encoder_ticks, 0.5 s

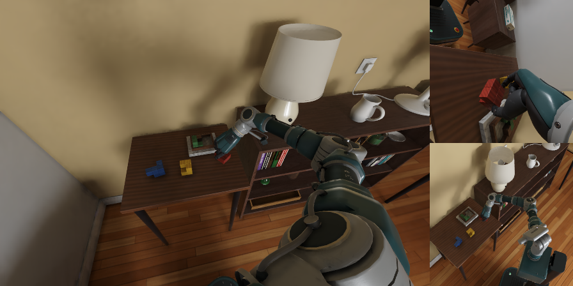R joints 33 63 -43 73 115 -70 -125, 520 -356 90, 42 11 -90, -26 97 0, 30, tips 15 15 124, 15 76 125, 6 44 64, -10 41 57, -21 41 52. Torso joints 720. Base. Head -34 47. Camera 119 -51 701, 56 -38 -73, -56 -83 0
2429,2763,1561,2874,3352,1255,625,30,15,15,124,15,76,125,6,44,64,-10,41,57,-21,41,52,720,0,0,2048,1657,2582

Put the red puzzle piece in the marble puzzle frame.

2426,2799,1528,2984,3255,1528,990,16,16,30,122,17,63,123,6,46,62,-10,41,57,-21,42,51,720,0,0,2048,1657,2582
